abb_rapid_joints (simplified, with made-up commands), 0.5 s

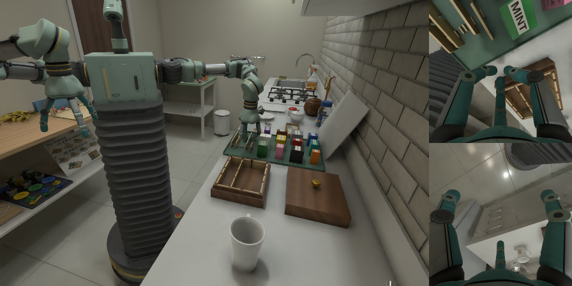R joints 103 32 -80 109 -119 127 125, 435 -122 283, 0 0 -100, 0 100 0, 142, tips 0 -82 147, 71 41 147, -71 41 147. L joints 75 94 -82 115 -123 99 46, 315 515 106, 0 0 -100, 56 83 0, 14, tips 0 15 146, 13 -8 147, -13 -7 147. Torso joints 462. Base. Camera 1149 115 533, -86 25 -44, 27 96 1
T_ROB_R: MoveAbsJ [102.9,32.0,-80.0,109.4,-119.1,127.4,124.7], v10, fine, tool0;
T_ROB_R: g_MoveTo 142.1;
T_ROB_R: Set_thumb [0.0,-81.8,146.7];
T_ROB_R: Set_index [70.7,40.8,146.7];
T_ROB_R: Set_middle [-70.7,40.8,146.7];
T_ROB_L: MoveAbsJ [74.8,94.4,-82.2,115.0,-122.7,99.4,46.0], v10, fine, tool0;
T_ROB_L: g_MoveTo 14.0;
T_ROB_L: Set_thumb [0.0,15.1,146.3];
T_ROB_L: Set_index [12.9,-7.9,146.8];
T_ROB_L: Set_middle [-12.9,-7.3,146.6];
Set_torso [461.6];
Set_base [0.0,0.0,0.0];

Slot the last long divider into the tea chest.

T_ROB_R: MoveAbsJ [102.7,32.0,-80.1,109.4,-119.2,127.2,124.7], v10, fine, tool0;
T_ROB_L: MoveAbsJ [77.0,112.6,-89.4,113.5,-117.4,92.4,29.1], v300, fine, tool0;
T_ROB_L: g_MoveTo 13.8;
T_ROB_L: Set_thumb [0.0,15.2,146.3];
T_ROB_L: Set_index [13.2,-8.0,147.0];
T_ROB_L: Set_middle [-13.1,-7.3,146.7];
Set_torso [463.2];
